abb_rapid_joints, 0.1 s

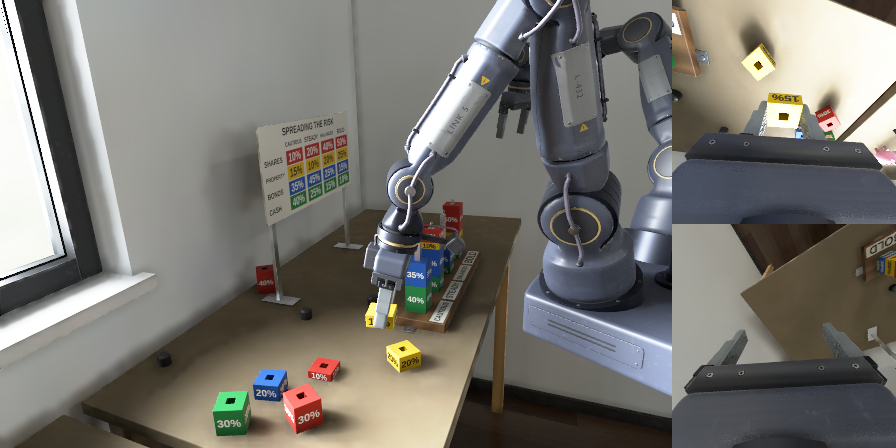R joints 10 30 10 61 -24 79 -8, 578 -329 325, 17 2 -99, -11 99 0, 110. L joints 23 1 -36 129 -14 23 -9, 224 477 128, 16 13 -98, -64 77 0, 44. Torso joints 535. Base. Camera -318 910 493, 80 -52 -29, -56 -83 -6
T_ROB_R: MoveAbsJ [9.6,29.8,9.6,61.4,-23.7,78.8,-7.5], vmax, fine, tool0;
T_ROB_R: g_MoveTo 110.0;
T_ROB_L: MoveAbsJ [23.1,0.7,-35.9,128.6,-13.9,22.7,-9.1], vmax, fine, tool0;
T_ROB_L: g_MoveTo 44.0;
Set_torso [535.4];
Set_base [0.0,0.0,0.0];

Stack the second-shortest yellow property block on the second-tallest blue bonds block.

T_ROB_R: MoveAbsJ [9.6,29.9,9.6,61.4,-23.7,78.8,-7.5], vmax, fine, tool0;
T_ROB_L: MoveAbsJ [16.9,-5.1,-28.4,131.5,-29.5,29.3,13.7], vmax, fine, tool0;
T_ROB_L: g_MoveTo 33.2;
Set_base [-0.1,0.0,0.0];
